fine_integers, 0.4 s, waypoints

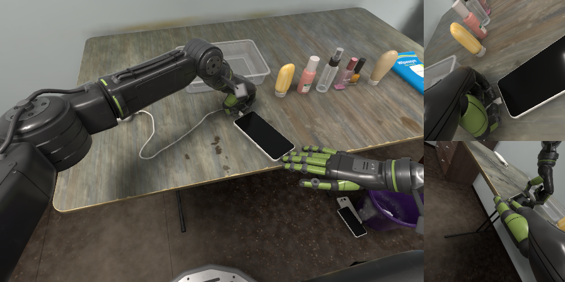R 267 -313 707, 14 21 -97, 66 70 25, 29, tips 56 104 74, 26 143 97, 6 152 104, -17 142 101, -40 122 85. L 516 -196 739, -3 1 -100, -38 93 1, 0, tips 16 -36 107, 18 -56 110, 6 -45 62, -10 -43 56, -22 -42 51. Camera 93 -20 1192, 60 -14 -79, -23 -97 0
26702,-31273,70650,11215,28474,3921,2912,5577,10362,7425,2641,14335,9719,581,15214,10369,-1725,14216,10107,-3977,12227,8549,51629,-19642,73878,5988,-30596,-157,16,1557,-3552,10660,1842,-5631,10959,641,-4503,6217,-996,-4313,5570,-2180,-4167,5052

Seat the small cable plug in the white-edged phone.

27245,-31108,70346,11386,28649,3528,2893,5654,10388,7460,2678,14303,9752,104,15189,10346,-1955,14644,9393,-3987,12237,8536,50151,-20280,73737,6533,-30382,-178,6,2043,-5912,8990,2434,-3209,8842,643,-4466,6239,-1028,-4254,5596,-2142,-4168,5050
